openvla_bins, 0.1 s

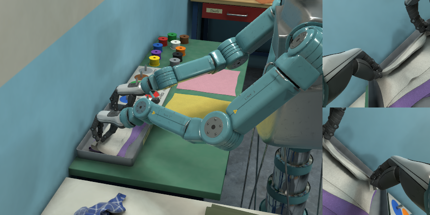R -157 9 1723, -39 76 52, -90 -43 -4, 1, tips 14 38 124, 22 52 126, 4 56 125. L -201 97 1564, -38 74 56, 87 49 -7, 0, tips 14 -38 125, 22 -51 126, 4 -49 126. Base. Camera 917, 2 -87 -49

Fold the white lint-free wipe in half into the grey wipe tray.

128 128 128 128 128 128 83 128 127 128 127 129 128 128 130 128 128 128 128 128 128 128 0 128 128 128 128 128 128 128 128 128 128 128 128
